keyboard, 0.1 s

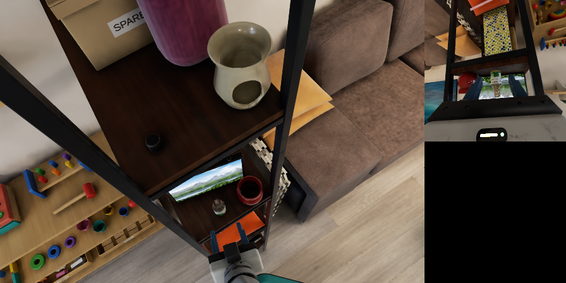R -65 783 141, -24 56 80, -96 0 -28, 58. Camera 2023, -12 88 45, 99 13 0

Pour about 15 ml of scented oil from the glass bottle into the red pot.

> s1
